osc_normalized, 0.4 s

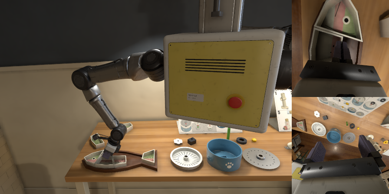R 515 49 488, -1 7 -100, 79 -61 -5, 94. L 10 551 43, -21 47 -86, 92 40 0, 4. Base. Camera -614 -77 690, 82 46 -35, 47 -88 -6

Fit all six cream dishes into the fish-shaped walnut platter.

[0.000, 0.000, 0.000, 0.000, 0.000, 0.000, -1.00, 0.000, 0.000, 0.000, 0.000, 0.000, 0.000, 0.54, 0.000, 0.000, 0.000]
